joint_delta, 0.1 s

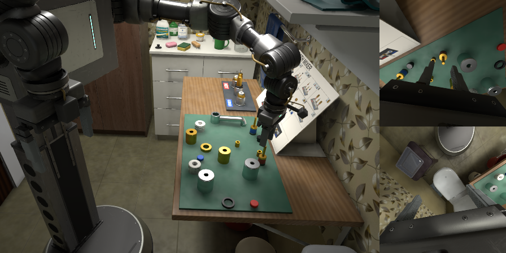R joints 142 38 -124 143 -59 25 -170, 350 -260 1210, 0 0 -100, 0 100 0, 110. L joints 91 15 -114 49 -72 16 -66, 664 254 995, 0 0 -100, -23 -97 0, 41. Torso joints 861. Base. Camera 740 -531 1561, -34 74 -58, 90 44 4

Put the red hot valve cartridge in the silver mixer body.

L492497497491507500497500 B500500500
